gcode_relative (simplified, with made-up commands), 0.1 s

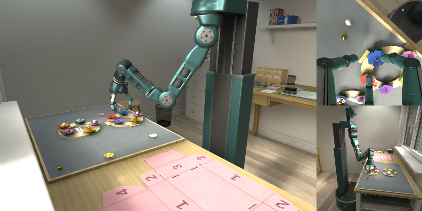R 363 -339 55, 0 0 -100, -7 100 0, 63, tips 0 -40 146, 34 20 147, -35 20 146. Base. Camera 892 741 416, -57 -77 -28, -81 59 0

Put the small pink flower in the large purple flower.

G91 G1 X13.8 Y-11.0 Z-0.1 A0.0 B0.1 C4.0 S63.2
